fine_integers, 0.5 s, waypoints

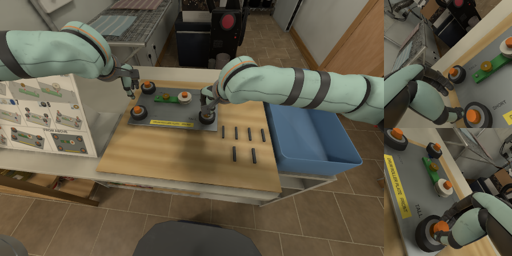R 522 12 82, -1 2 -100, 87 50 0, 14, tips 13 24 105, 18 51 106, 3 50 105. L 529 249 138, 0 0 -100, -98 -17 -1, 33, tips 13 -17 104, 18 -62 105, 3 -62 106. Base. Head 7 42. Camera 195 12 446, 56 9 -82, 12 -99 -3
52183,1224,8212,-15622,-26998,-219,1415,1295,2381,10461,1789,5106,10594,327,5004,10454,52910,24895,13822,-24030,20136,-15,3300,1280,-1665,10428,1817,-6236,10529,298,-6214,10561,0,0,0,1272,7303

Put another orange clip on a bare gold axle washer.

52085,1112,7829,-15647,-27038,-99,1931,1277,2093,10488,1828,5373,10649,322,5342,10491,52919,24913,13815,-24028,20134,-14,3305,1283,-1677,10429,1863,-6231,10549,300,-6223,10558,-2,-1,-1,1269,7305
